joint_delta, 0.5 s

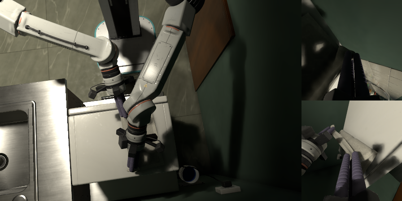R joints 120 27 64 105 37 64 99, 744 -10 1141, 81 15 -57, -13 -90 -41, 9. L joints 113 4 50 51 -62 -38 -49, 937 -6 1141, 73 -23 -65, 62 -19 76, 9. Torso joints 769. Camera 926 58 2038, -24 4 -97, 14 99 1

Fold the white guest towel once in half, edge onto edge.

R456427499471445522560496 L503555454572461573501495
